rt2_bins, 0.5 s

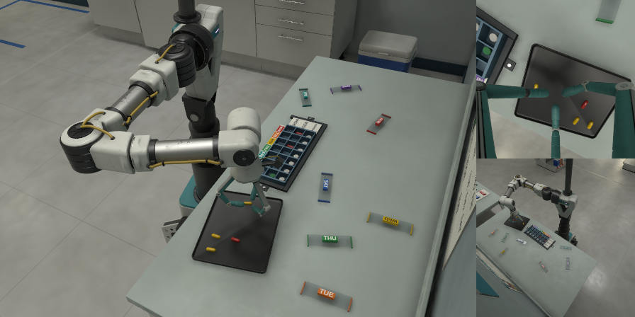R 333 -447 886, 0 0 -100, -12 -99 0, 27, tips 0 -20 168, 17 10 168, -17 10 167. Base. Camera 588 -1121 1744, -28 68 -68, 95 32 -7

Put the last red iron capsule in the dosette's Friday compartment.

0 121 79 112 127 128 130 216 128 128 128 128 128 128 128 128 128 128 128 128
